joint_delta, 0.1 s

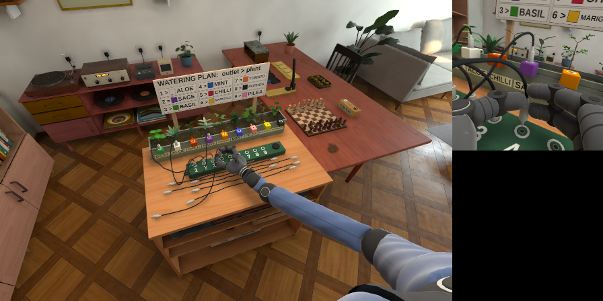R joints 21 33 -54 85 15 2 123, 901 -95 95, 86 51 -7, 51 -85 11, 1, tips 0 -13 159, 15 8 160, -15 12 162. Torso joints 904. Base. Camera 135 -18 920, 68 -10 -73, -14 -99 0

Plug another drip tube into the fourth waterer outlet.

R500500500500500500500499t500503498i500498499m500494497 B500500500
